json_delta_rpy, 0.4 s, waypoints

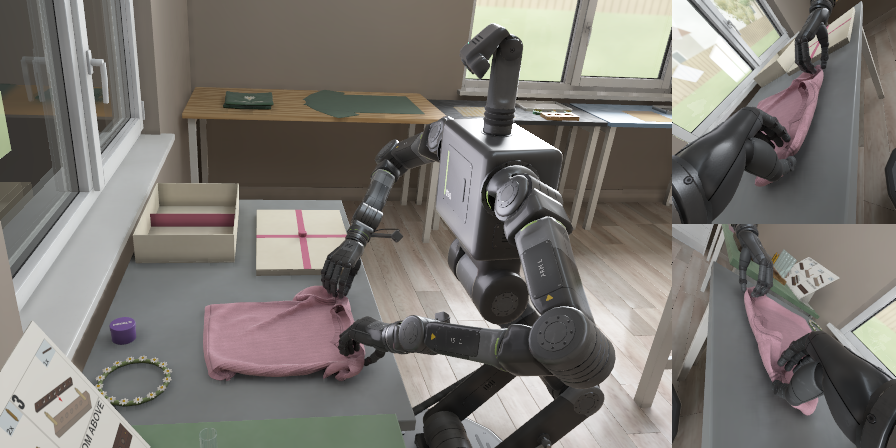R 304 -107 32, 20 28 -94, 54 77 34, 23, tips 15 28 124, 21 66 125, 4 66 125, -12 66 122, -28 68 109. L 304 156 33, 19 -28 -94, -53 77 -34, 23, tips 15 -28 124, 21 -66 125, 4 -66 125, -13 -67 122, -27 -68 110. Base. Camera 555 1173 812, -16 -90 -41, -99 15 5

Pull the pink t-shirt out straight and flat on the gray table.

{"right": {"position": {"x": -3.5, "y": -0.5, "z": 1.5}, "grip": 0.38, "thumb": {"thumb_x": 0.0, "thumb_y": -7.4, "thumb_z": -0.1}, "index": {"index_x": 0.0, "index_y": 7.5, "index_z": 0.0}, "middle": {"middle_x": 0.0, "middle_y": 7.9, "middle_z": 0.0}, "ring": {"ring_x": 0.0, "ring_y": 7.3, "ring_z": 0.0}, "little": {"little_x": 0.0, "little_y": 7.7, "little_z": 0.0}}, "left": {"position": {"x": -3.7, "y": 0.4, "z": 1.3}, "grip": 0.37, "thumb": {"thumb_x": 0.0, "thumb_y": 7.1, "thumb_z": 0.1}, "index": {"index_x": 0.0, "index_y": -6.5, "index_z": 0.0}, "middle": {"middle_x": 0.0, "middle_y": -5.6, "middle_z": 0.0}, "ring": {"ring_x": 0.0, "ring_y": -6.5, "ring_z": 0.0}, "little": {"little_x": 0.0, "little_y": -6.7, "little_z": 0.0}}, "base": {"forward": 0.1, "left": 0.0, "turn_left": 0.0}}
